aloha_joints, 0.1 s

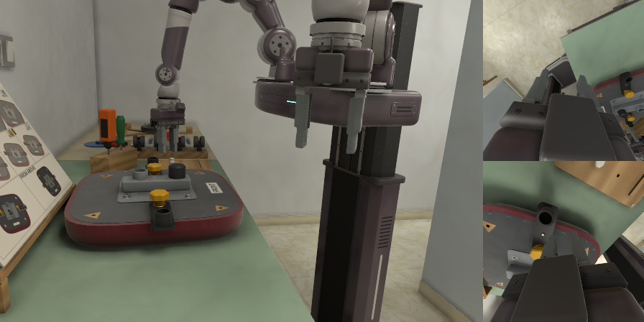R joints 18 26 44 98 4 12 46, 367 -285 927, 1 1 -100, -93 -37 -1, 30. L joints 42 15 16 119 0 29 3, 298 404 1073, 0 0 -100, 70 -71 0, 58. Torso joints 822. Base. Camera 606 806 1156, -40 -89 -23, -92 40 4
[0.736, 0.268, 0.287, 2.072, -0.004, 0.511, 0.049, 0.61, 0.316, 0.461, 0.768, 1.708, 0.072, 0.204, 0.806, 0.32, 0.822, 0.000, 0.000, 0.000]

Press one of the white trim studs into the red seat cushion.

[0.735, 0.267, 0.287, 2.072, -0.006, 0.510, 0.052, 0.61, 0.502, 0.536, 0.765, 1.650, 0.011, 0.190, 0.706, 0.32, 0.822, 0.000, 0.000, 0.000]
